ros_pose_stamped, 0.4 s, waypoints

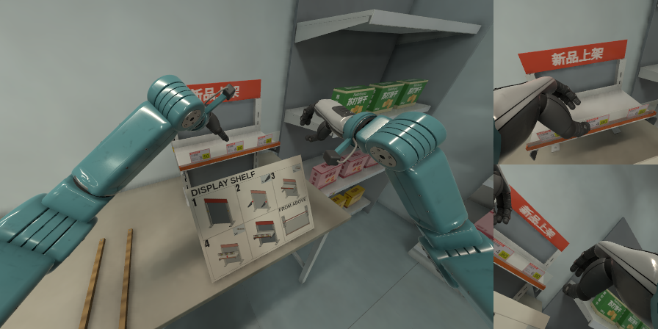R 547 -269 409, 71 3 -71, 71 3 71, 28, tips 15 25 124, 21 68 125, 4 68 126. L 632 -38 382, 33 -52 -79, -92 -36 -14, 40, tips 15 -20 124, 21 -74 125, 5 -74 125. Base. Head -12 35. Camera 167 -18 588, 80 -17 -57, -21 -98 0
right_pose: {position: {x: 0.5475, y: -0.2686, z: 0.4093}, orientation: {x: 0.637, y: 0.669, z: 0.277, w: 0.264}}
right_gripper: {position: 0.0281}
right_thumb: {thumb_x: 0.0154, thumb_y: 0.0248, thumb_z: 0.1242}
right_index: {index_x: 0.0208, index_y: 0.0679, index_z: 0.1250}
right_middle: {middle_x: 0.0040, middle_y: 0.0680, middle_z: 0.1257}
left_pose: {position: {x: 0.6321, y: -0.0377, z: 0.3815}, orientation: {x: 0.770, y: -0.550, z: 0.298, w: 0.122}}
left_gripper: {position: 0.0397}
left_thumb: {thumb_x: 0.0154, thumb_y: -0.0196, thumb_z: 0.1239}
left_index: {index_x: 0.0214, index_y: -0.0743, index_z: 0.1255}
left_middle: {middle_x: 0.0046, middle_y: -0.0742, middle_z: 0.1250}
base: {forward: 0.0000, left: 0.0000, turn_left: 0.000}
head: {pan: -0.209, tilt: 0.610}

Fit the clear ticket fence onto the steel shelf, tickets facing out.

right_pose: {position: {x: 0.5475, y: -0.2686, z: 0.4095}, orientation: {x: 0.637, y: 0.669, z: 0.277, w: 0.264}}
right_gripper: {position: 0.0279}
right_thumb: {thumb_x: 0.0154, thumb_y: 0.0246, thumb_z: 0.1244}
right_index: {index_x: 0.0206, index_y: 0.0674, index_z: 0.1250}
right_middle: {middle_x: 0.0040, middle_y: 0.0679, middle_z: 0.1257}
left_pose: {position: {x: 0.5881, y: -0.0138, z: 0.4081}, orientation: {x: 0.771, y: -0.550, z: 0.296, w: 0.122}}
left_gripper: {position: 0.0396}
left_thumb: {thumb_x: 0.0156, thumb_y: -0.0196, thumb_z: 0.1240}
left_index: {index_x: 0.0214, index_y: -0.0737, index_z: 0.1257}
left_middle: {middle_x: 0.0046, middle_y: -0.0737, middle_z: 0.1248}
base: {forward: 0.0000, left: 0.0002, turn_left: 0.000}
